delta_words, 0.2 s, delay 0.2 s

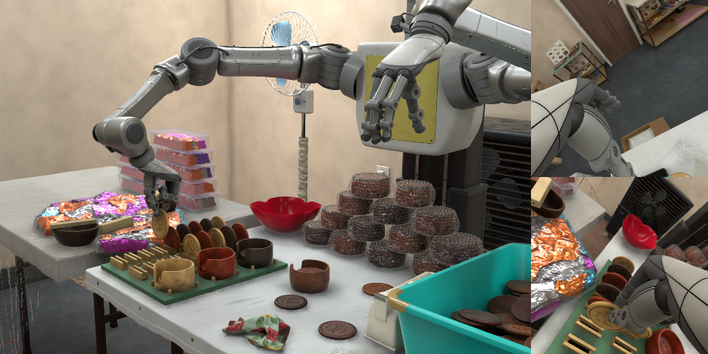R -268 426 1578, -4 100 -3, 75 5 65, 0, tips 17 42 134, 17 60 136, 7 47 74, -11 43 65. L 200 135 985, 0 100 0, 70 0 71, 104, tips 9 10 133, 25 -112 135, 6 -113 135, -11 -113 131. Base. Camera 560, 0 21 98, 100 0 0

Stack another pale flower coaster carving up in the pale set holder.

R right 31 up 35 near 53 tipnear 12 tipleft 13t501514495i503486495m500500495r500502496 L up 1 away 1 B500500500
